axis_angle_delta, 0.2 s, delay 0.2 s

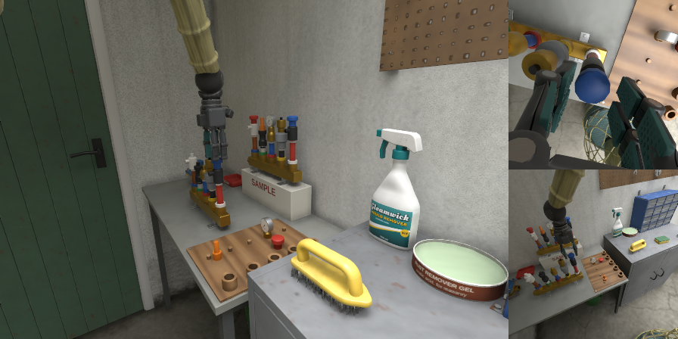R 787 -187 267, 0 0 -100, -68 -73 0, 47. Camera 16 -543 449, 92 27 -28, 27 -96 -4

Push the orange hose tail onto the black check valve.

position: -6.5 -2.2 3.3; rotation: 0.00 0.01 -1.00 3.2; gripper: 3.6
